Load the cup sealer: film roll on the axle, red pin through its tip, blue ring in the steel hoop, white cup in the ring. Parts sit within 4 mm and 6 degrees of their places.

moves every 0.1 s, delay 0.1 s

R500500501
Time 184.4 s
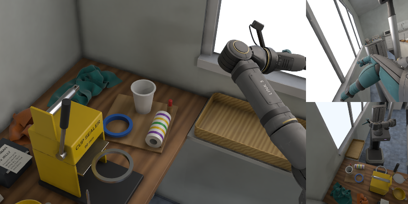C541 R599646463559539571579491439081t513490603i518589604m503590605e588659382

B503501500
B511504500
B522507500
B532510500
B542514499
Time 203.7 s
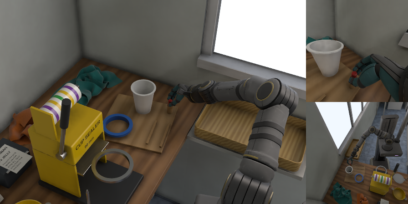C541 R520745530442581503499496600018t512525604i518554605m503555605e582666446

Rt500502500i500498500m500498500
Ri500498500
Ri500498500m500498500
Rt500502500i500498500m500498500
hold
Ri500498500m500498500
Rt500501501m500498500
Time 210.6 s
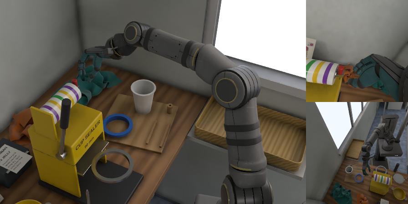C541 R455681483459586470432494573023t513521605i518557606m503557605e549640426

R525559516497512500500e513504508
R524560514497511500500
R523561512497509500500
R522561512498509500500
R522561511498508500500
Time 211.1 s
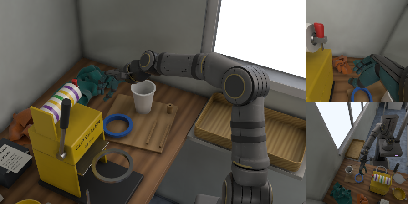C541 R465706490454584473445497584022t513522605i518557606m503557605e555642430

R521561510498508500500
R521561509498508500500
R520560509498508500500
R519557509499507500500
R516548507499505500500
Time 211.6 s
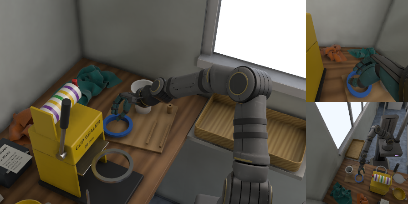C541 R474732495450583476456499590022t513522605i518557606m503557605e561651440

R512537505499504500500
R507521502
R503510501
hold
hold
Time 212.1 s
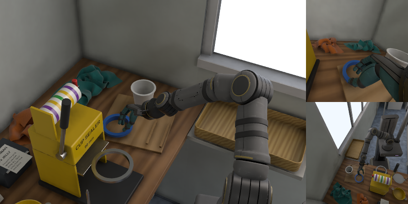C541 R478745497449583477459500591022t513522605i518557606m503557605e565660447

hold
R498507500
R498514500
R497520500
R498521500500501500500
R499519500
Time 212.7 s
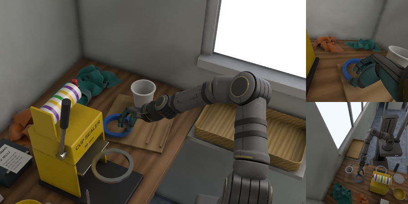C541 R477748497449583477459500591022t513522605i518557606m503557605e565663448

R499517500
R499511500
hold
hold
hold
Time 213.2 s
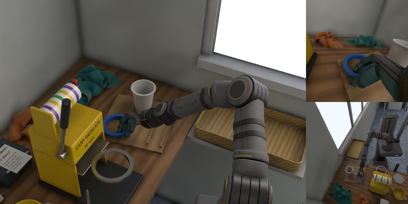C541 R477755497449583477460500592022t513522605i518557606m503557605e565668451

Rt500504500i500496500m500497500
Rt500507500i500494500m500495500
Ri500494500
Rt500506500i500494500m500495500
Rt500506500i500494500m500495500
Rt500501499i500498499m500495500
